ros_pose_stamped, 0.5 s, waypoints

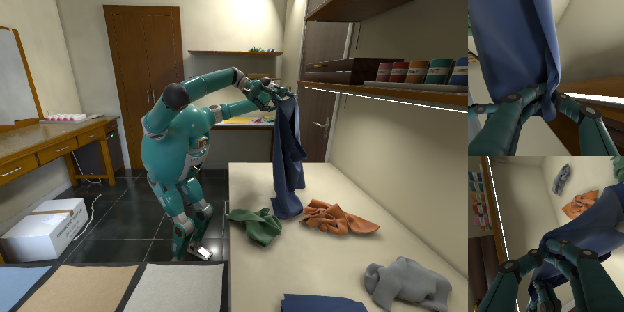R 597 -20 1233, 88 7 -48, -47 -5 -88, 0, tips 0 -3 145, 12 8 145, -12 3 146. L 632 100 1231, 83 -47 -31, 55 74 37, 0, tips 0 12 145, 12 -2 147, -12 -3 146. Base. Camera 941 -865 1347, -51 79 -36, 84 55 1
right_pose: {position: {x: 0.5972, y: -0.0198, z: 1.2327}, orientation: {x: -0.634, y: 0.579, z: -0.348, w: 0.376}}
right_gripper: {position: 0.0000}
right_thumb: {thumb_x: 0.0000, thumb_y: -0.0032, thumb_z: 0.1448}
right_index: {index_x: 0.0115, index_y: 0.0082, index_z: 0.1451}
right_middle: {middle_x: -0.0115, middle_y: 0.0030, middle_z: 0.1463}
left_pose: {position: {x: 0.6322, y: 0.1005, z: 1.2311}, orientation: {x: 0.356, y: 0.726, z: -0.032, w: 0.588}}
left_gripper: {position: 0.0000}
left_thumb: {thumb_x: 0.0000, thumb_y: 0.0115, thumb_z: 0.1449}
left_index: {index_x: 0.0115, index_y: -0.0016, index_z: 0.1468}
left_middle: {middle_x: -0.0115, middle_y: -0.0026, middle_z: 0.1460}
base: {forward: 0.0000, left: 0.0000, turn_left: 0.000}

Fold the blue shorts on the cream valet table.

right_pose: {position: {x: 0.5448, y: 0.0057, z: 1.2127}, orientation: {x: -0.646, y: 0.599, z: -0.312, w: 0.357}}
right_thumb: {thumb_x: 0.0000, thumb_y: 0.0244, thumb_z: 0.1260}
right_index: {index_x: 0.0115, index_y: -0.0097, index_z: 0.1355}
right_middle: {middle_x: -0.0115, middle_y: -0.0199, middle_z: 0.1333}
left_pose: {position: {x: 0.5798, y: 0.1260, z: 1.2111}, orientation: {x: 0.361, y: 0.752, z: -0.036, w: 0.550}}
left_thumb: {thumb_x: 0.0000, thumb_y: -0.0169, thumb_z: 0.1283}
left_index: {index_x: 0.0115, index_y: 0.0218, index_z: 0.1329}
left_middle: {middle_x: -0.0115, middle_y: 0.0181, middle_z: 0.1341}
base: {forward: 0.0000, left: -0.0002, turn_left: 0.000}
